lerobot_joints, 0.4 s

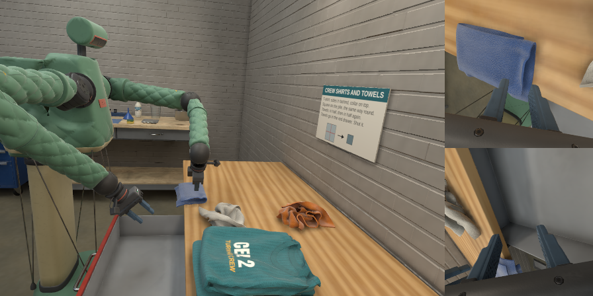R joints 25 99 -82 139 -19 -31 15, 413 -466 846, 66 17 -73, -74 0 -67, 50. L joints 87 -14 -110 77 91 -99 91, 621 -298 908, 0 48 -88, 0 -88 -48, 29. Torso joints 753. Base. Camera 541 -1461 1387, 16 96 -24, 99 -14 7
{"right_j1.pos": 24.9, "right_j2.pos": 99.4, "right_j3.pos": -82.0, "right_j4.pos": 138.6, "right_j5.pos": -18.7, "right_j6.pos": -31.1, "right_j7.pos": 15.5, "right_grip.pos": 45, "left_j1.pos": 86.7, "left_j2.pos": -13.6, "left_j3.pos": -109.7, "left_j4.pos": 77.1, "left_j5.pos": 91.5, "left_j6.pos": -99.3, "left_j7.pos": 91.1, "left_grip.pos": 27, "t1.pos": 752.9, "forward.pos": 0.0, "left.pos": 0.0, "turn_left.pos": 0.0}

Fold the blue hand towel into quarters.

{"right_j1.pos": 24.9, "right_j2.pos": 99.4, "right_j3.pos": -82.0, "right_j4.pos": 138.6, "right_j5.pos": -18.7, "right_j6.pos": -31.0, "right_j7.pos": 15.5, "right_grip.pos": 45, "left_j1.pos": 84.7, "left_j2.pos": -8.0, "left_j3.pos": -108.6, "left_j4.pos": 83.5, "left_j5.pos": 87.1, "left_j6.pos": -90.8, "left_j7.pos": 92.9, "left_grip.pos": 39, "t1.pos": 752.9, "forward.pos": 0.0, "left.pos": 0.0, "turn_left.pos": 0.0}
